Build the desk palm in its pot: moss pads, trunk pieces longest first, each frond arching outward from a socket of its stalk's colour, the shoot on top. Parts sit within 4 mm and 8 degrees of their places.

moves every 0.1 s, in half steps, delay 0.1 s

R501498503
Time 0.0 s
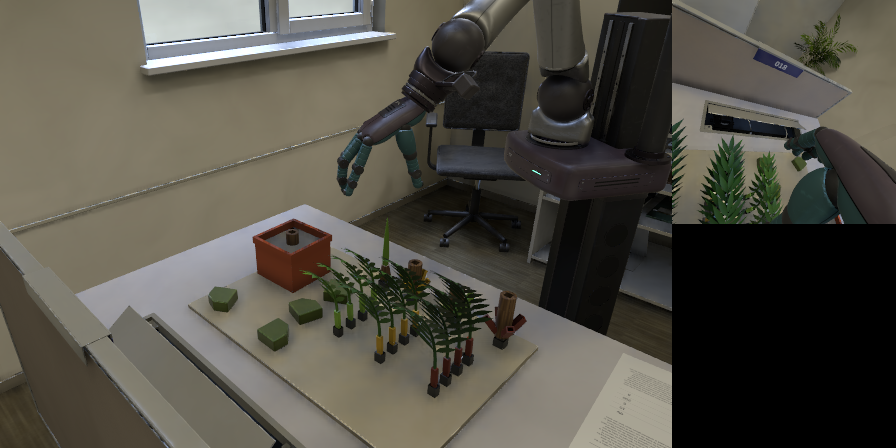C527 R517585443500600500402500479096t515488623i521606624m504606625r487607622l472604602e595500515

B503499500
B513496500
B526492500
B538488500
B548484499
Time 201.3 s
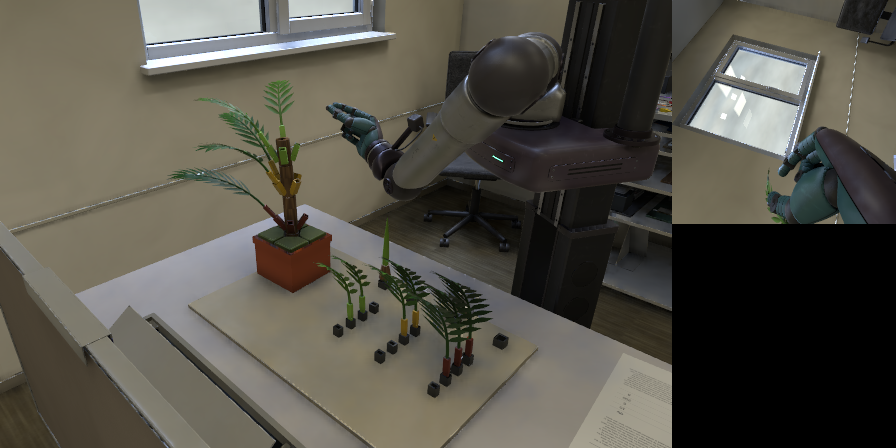C527 R497578519410467529530501595010t515529625i515564625m507543574r490540566l478539560e556537420

R498568434508474423500
R498570434508472423500
R500572435510470423500
R502574435510470423500
R506576435511468426500
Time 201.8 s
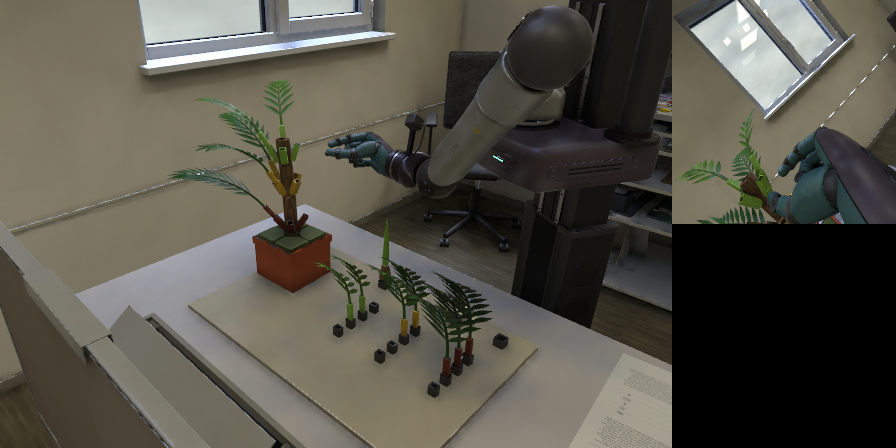C527 R496595504402520509505483598010t515529625i515564625m507543574r490540566l478539560e566527418

R511580434511464426500
R516584436511462428500
R523590436510458430500
R529596436509456432500
R537606436511454434500
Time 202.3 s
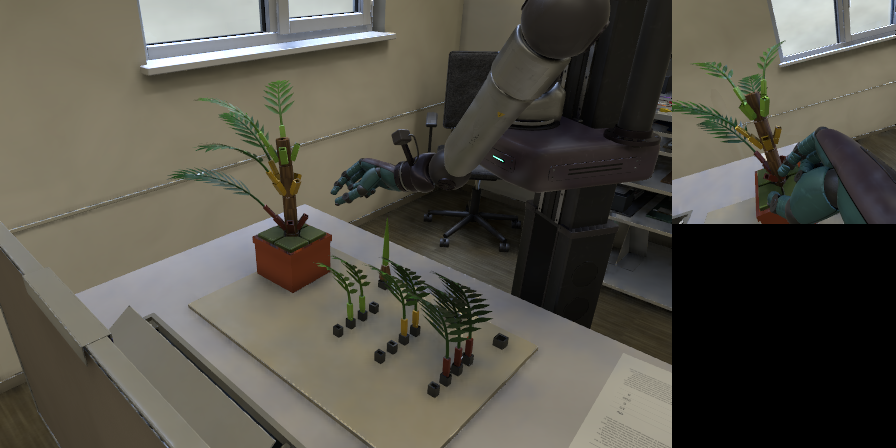C527 R501616489426567488468482593010t515529625i515564625m507543574r490540566l478539560e568519420

R542614436510452436500
R543616438509454444500
R539614443508460454500
R532602452505466466500
R527588460504474476500
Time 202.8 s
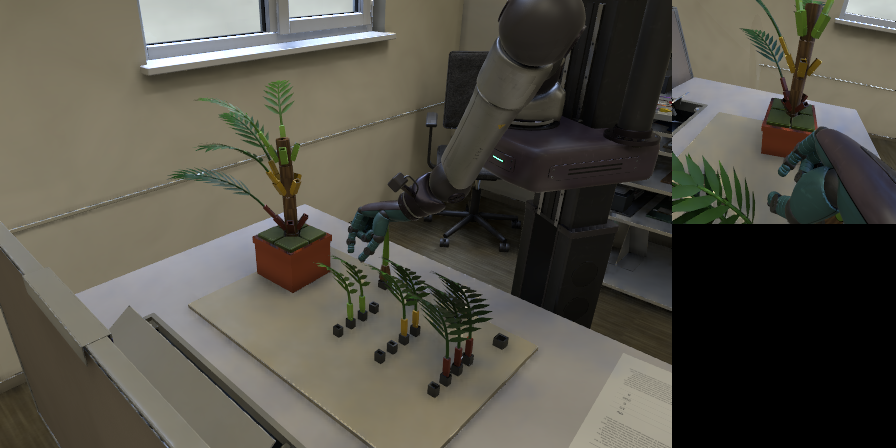C527 R510641475463590476437494577010t515529625i515564625m507543574r490540566l478539560e561525421

R519568473502480482500
R512550481502486488500
R508532488
R506520494499494496500
R505512497
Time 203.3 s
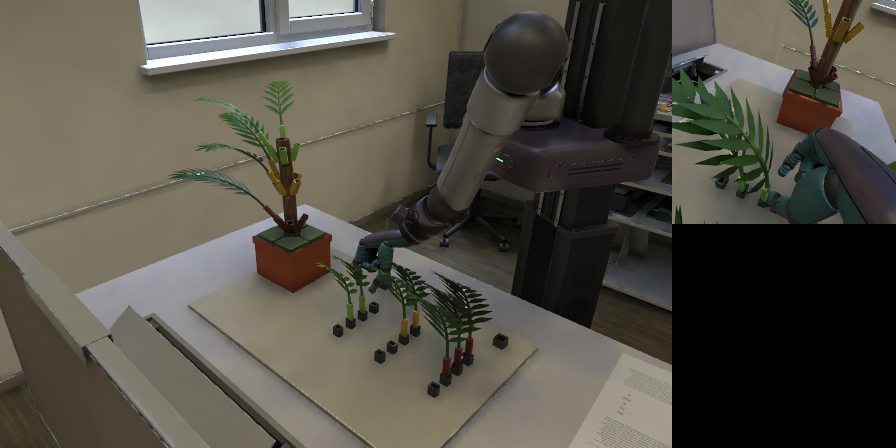C527 R513652471474593474429499570010t515529625i515564625m507543574r490540566l478539560e558532420

hold
R500500500500500500500
hold
hold
R501498503
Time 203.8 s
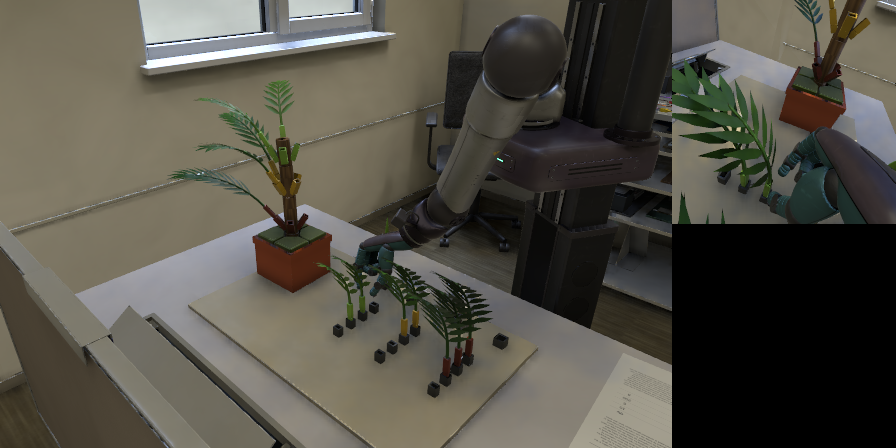C527 R513652470474593474428500569010t515529625i515564625m507543574r490540566l478539560e558532420

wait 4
R496514501
R490528497498500499500
R487538494
R488538492
R494526494
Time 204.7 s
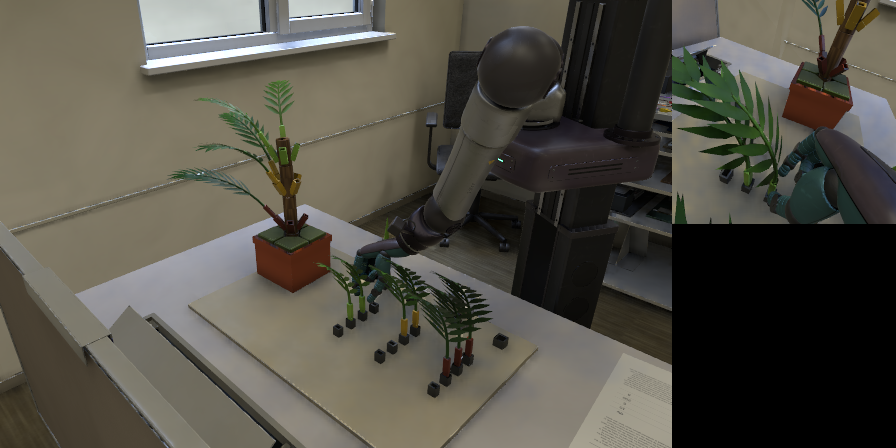C527 R511658469475593473428501569010t515529625i515564625m507543574r490540566l478539560e556537420

hold
hold
R501500503t500506500i500496501
hold
Rt499506500i500495500
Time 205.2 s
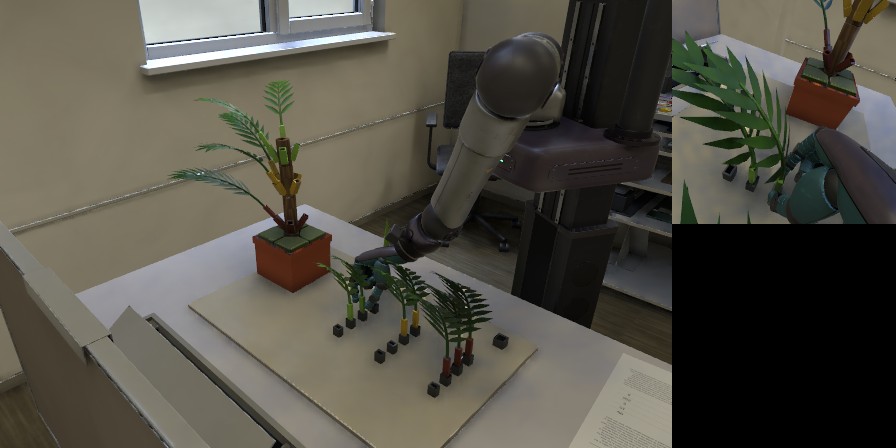C527 R511659468475593473428501569005t516533625i515562626m507543574r490540566l478539560e556539419

Rt500506500i501492500
Rt500505500
Rt500503499i501496499
Rt500508497i501493496m500500498r500500499l501500499
Rt501512495i502489495m500500497r500500497l501500497
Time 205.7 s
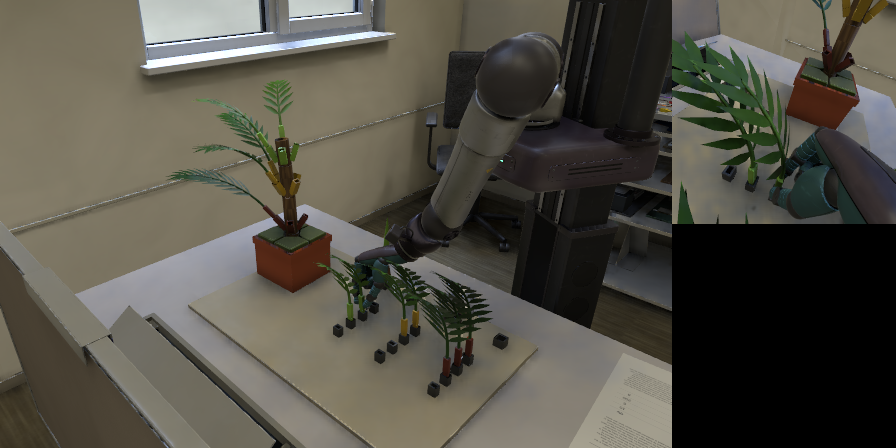C527 R511659469475593473428501570001t515535625i516558626m507544574r490540566l479539559e556539420

Rt501514495i502488495m500500497
Ri502487496m500500497r500500497
Rm500500497r500500497l501500498
Rm500500497l501500498
Rm500500497r500500497l500500498
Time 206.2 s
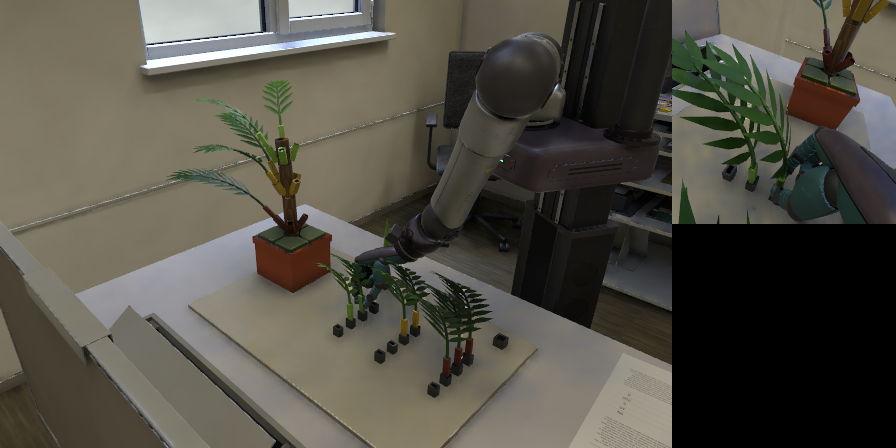C527 R511659469475593473428501570000t515536624i516558626m507544570r490540562l479539556e556539420

Rm500500497r500501497l500500498
hold
R501490503m500500497r500501497l500501498
R499476502
R499460502
R499452502t502512496m500501498r500501499l500501499
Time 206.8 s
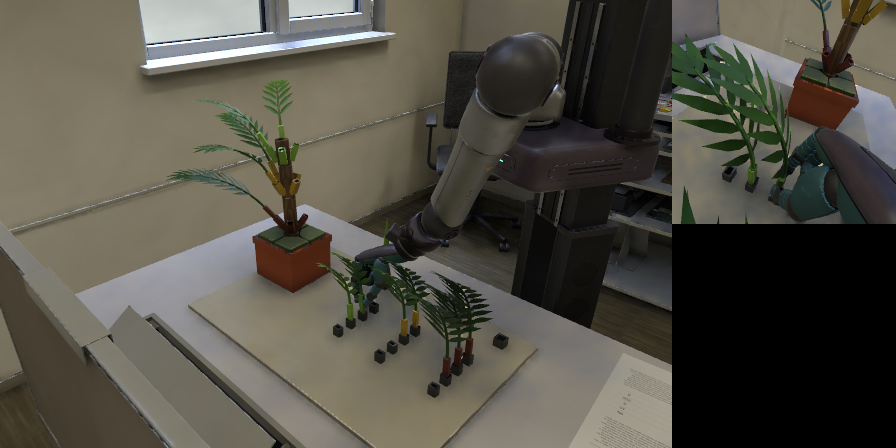C527 R511657469475593473428501570000t515536624i516558626m507544565r490541557l478540552e556535420

R500452506499504504500
R499456508495512509500
R499458516488526517500r500501499l500501499
R497458522483540526500
R497456530479552533500
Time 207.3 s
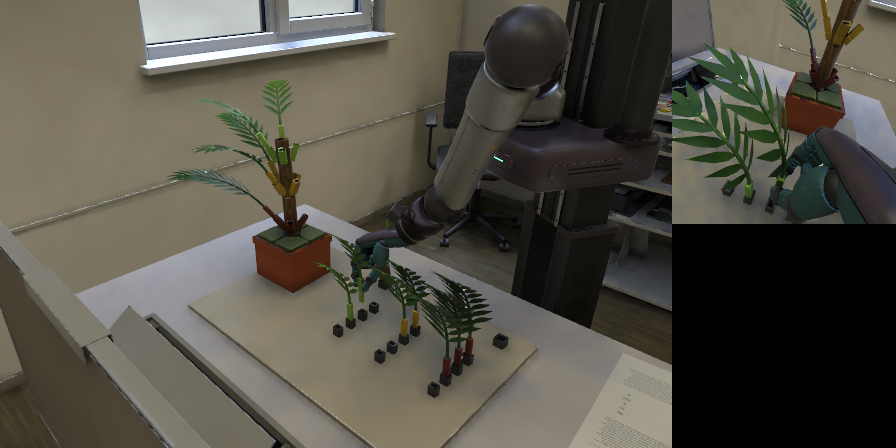C527 R510648470467590472435499576000t515536624i516558626m507545563r490542556l478542551e559528420

R495458534476562536500
R495458536473566538500
R495458536474570536500
R493458536473572533500e501466511
R489456534473572531500e483450520
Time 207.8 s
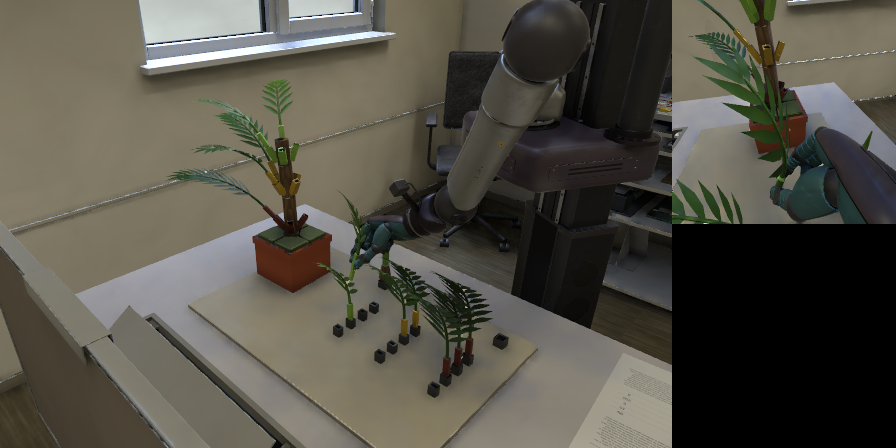C527 R508639476437575479470502595000t515536624i516558626m507545563r490542556l478542551e564527419

R488454536472574527500e461434536
R486450537474576523500
R484446537472576521500
R483444539472576516500
R482442536470576514500
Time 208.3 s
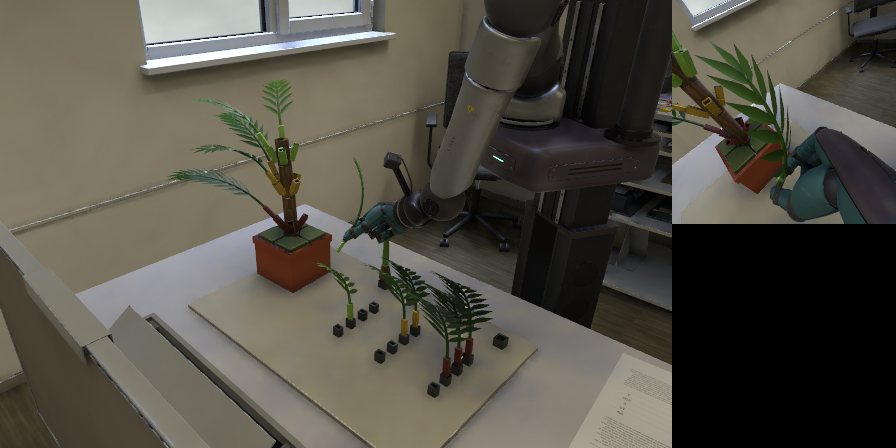C527 R504627485419558509527522594000t515536624i516558626m507545563r490542556l478542551e553509431

R481440538472578510500
R480438536470578507500
R480436538469578505500
R480436536470578503500
R480436536468578502500
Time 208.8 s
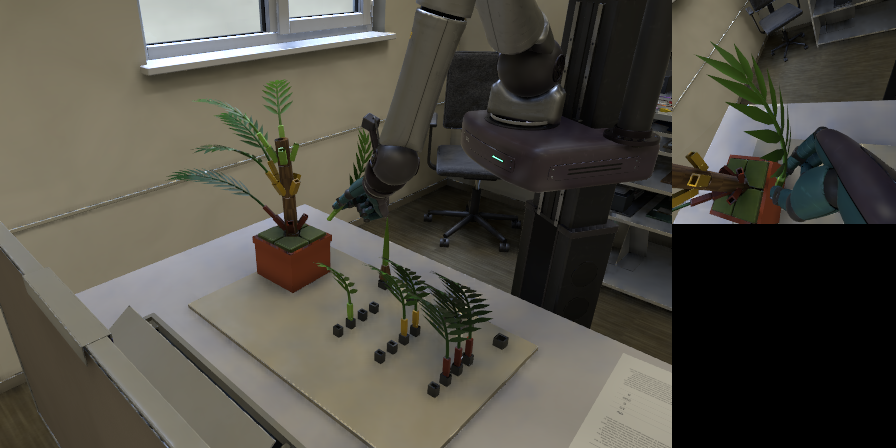C527 R500614494430558541569542558000t515536624i516558626m507545563r490542556l478542551e541489457

R480436536468576500500
R480436536467576498500
R480436538467576498500
R478436537465576497500
R477436539463574497500
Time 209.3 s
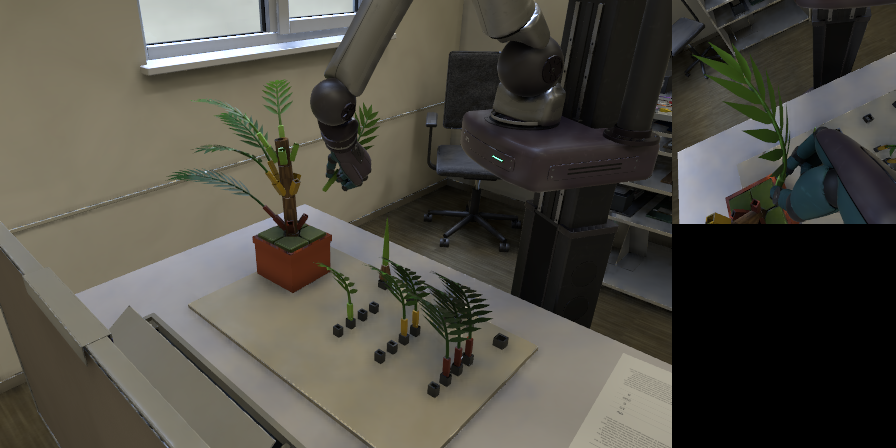C527 R497603501456569557587549508000t515536624i516558626m507545563r490542556l478542551e540480477

R475438540461572496500
R472438541459572495500
R469440545459572497500
R467442544457570497500
R466444546454568498500
